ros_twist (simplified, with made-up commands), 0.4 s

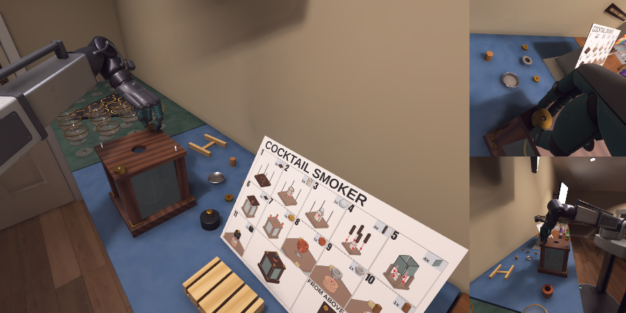R 672 212 1083, 0 0 -100, 27 -96 0, 23, tips 14 26 122, 24 65 123, 6 64 123, -8 29 65, -17 30 57. Base. Camera 251 -439 1457, 65 52 -56, 61 -79 -2

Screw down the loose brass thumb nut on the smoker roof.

twist: {linear: {x: 0.003, y: 0.001, z: -0.001}, angular: {x: 0.00, y: 0.00, z: 2.01}}
gripper: {position: 0.032}
thumb: {thumb_x: 0.001, thumb_y: -0.014, thumb_z: -0.001}
index: {index_x: 0.000, index_y: 0.014, index_z: 0.000}
middle: {middle_x: 0.000, middle_y: 0.020, middle_z: -0.001}
ring: {ring_x: 0.001, ring_y: 0.001, ring_z: 0.009}
little: {little_x: -0.001, little_y: -0.001, little_z: 0.002}
cmd_vel: {linear: {x: 0.000, y: 0.000}, angular: {z: 0.000}}
